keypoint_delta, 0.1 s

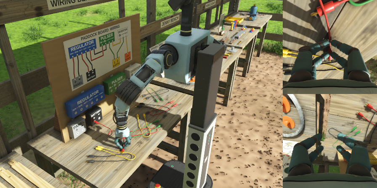R 260 753 1789, -7 100 3, -41 0 -91, 36, tips 19 -26 131, 19 26 131, -19 26 131, -19 -26 131. L -126 974 1099, 0 100 0, 100 0 -5, 2, tips 19 10 129, 19 -9 128, -19 -9 128, -19 9 129. Base. Camera 992, -1 49 87, 100 2 0

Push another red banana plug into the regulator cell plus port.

R500500500502500504499500496t500500500i500500500m500500500r500500500 L500505500512500500487499501t500506502i500493504m500492503r500507503
